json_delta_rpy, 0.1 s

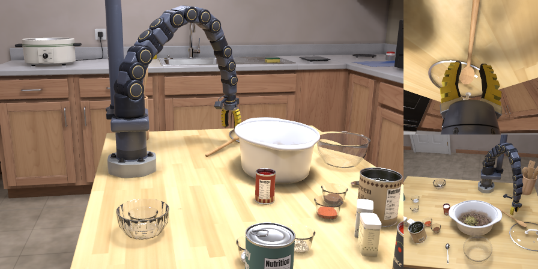R 380 214 842, 7 7 -100, -71 70 0, 36. Camera 42 -1417 1256, 13 96 -27, 99 -14 0

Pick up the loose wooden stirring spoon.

{"arm": {"position": {"x": -0.8, "y": -0.7, "z": -11.2}, "grip": 0.39}}
